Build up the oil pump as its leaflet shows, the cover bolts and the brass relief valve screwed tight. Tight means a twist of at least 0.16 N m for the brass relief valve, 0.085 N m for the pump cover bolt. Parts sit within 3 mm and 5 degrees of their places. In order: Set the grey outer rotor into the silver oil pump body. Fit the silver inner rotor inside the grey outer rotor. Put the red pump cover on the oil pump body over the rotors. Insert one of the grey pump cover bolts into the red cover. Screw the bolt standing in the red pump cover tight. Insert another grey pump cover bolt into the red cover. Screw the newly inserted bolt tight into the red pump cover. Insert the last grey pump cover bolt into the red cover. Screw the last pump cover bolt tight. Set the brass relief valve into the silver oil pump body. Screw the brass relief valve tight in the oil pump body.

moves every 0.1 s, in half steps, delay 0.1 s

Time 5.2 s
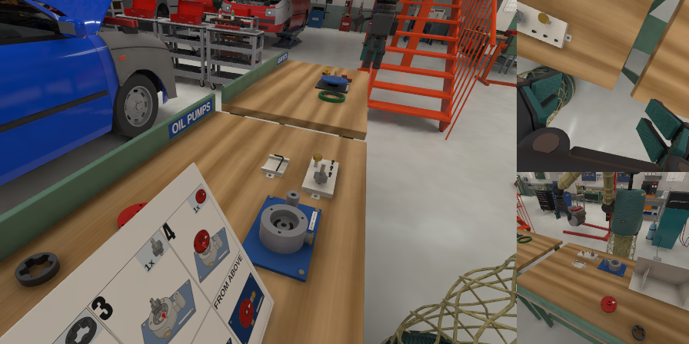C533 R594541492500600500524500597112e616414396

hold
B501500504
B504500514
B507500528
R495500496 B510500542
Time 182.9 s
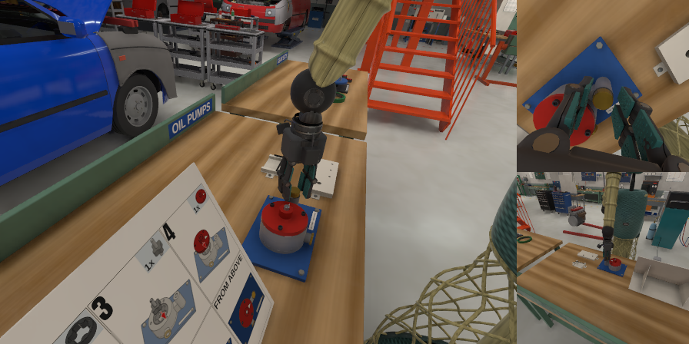C533 R528593385500600500596500528041e577426381

R502460499
R507428504500496500500
R513400512500488500530
R533398531500470500500
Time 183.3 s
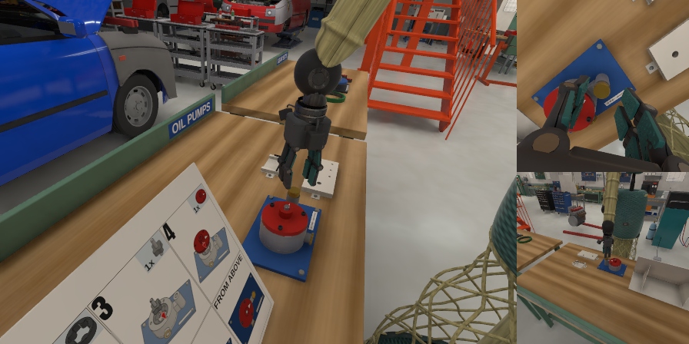C533 R530579386500600500595500532061e589416381

R554412549500452500500
R561434556500446500500
R556454552501450498500
R541470537501462498500
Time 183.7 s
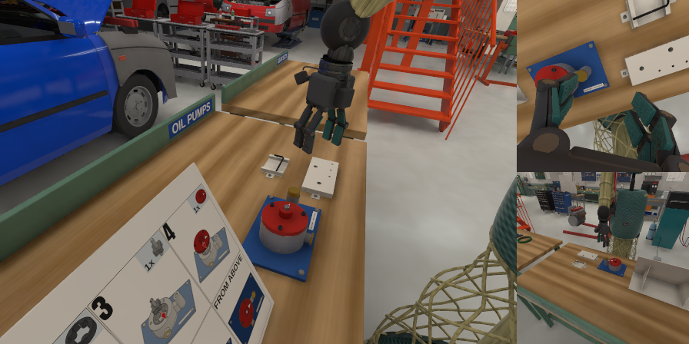C533 R541564397499600500577501564080e608406396

R527482523501476498500
R514492510501486498500
R503496503
hold
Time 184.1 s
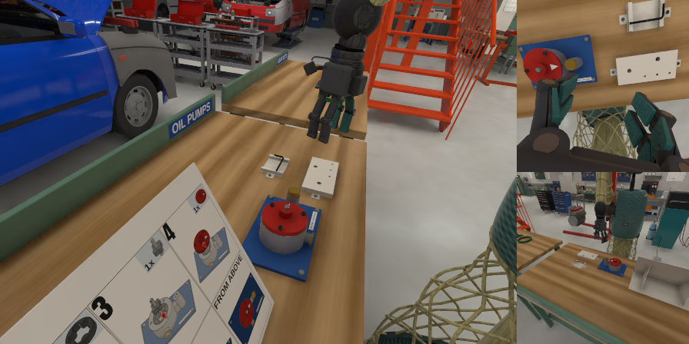C533 R545561400500600499568501573080e612404401

hold
hold
hold
hold
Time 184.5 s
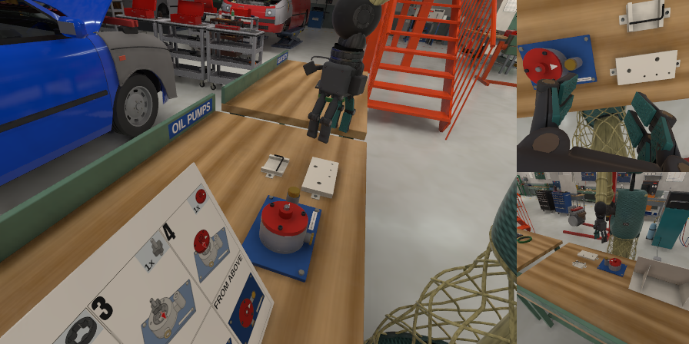C533 R545561400500600500569500573080e612404401

hold
hold
hold
hold
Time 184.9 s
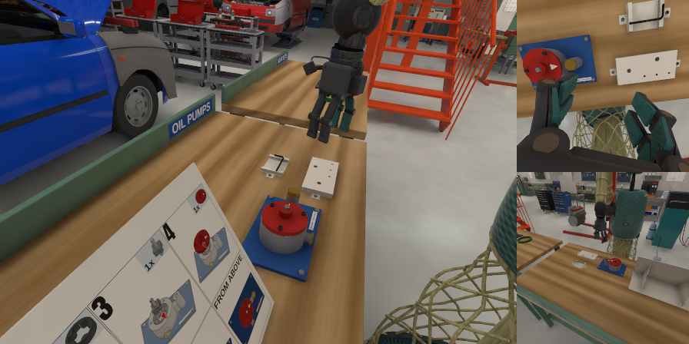C533 R545561400500600500569500573080e612404401

hold
hold
hold
hold
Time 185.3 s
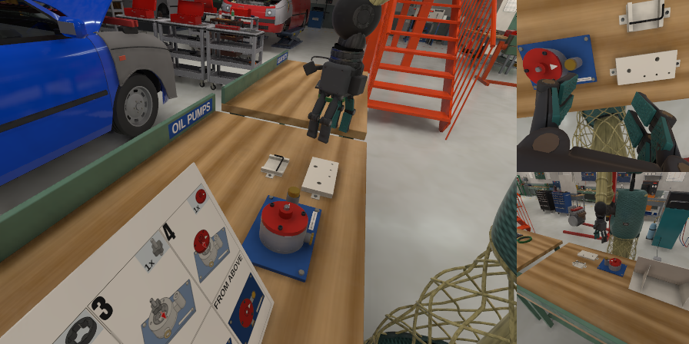C533 R545561400500600500569500573080e612404401

done
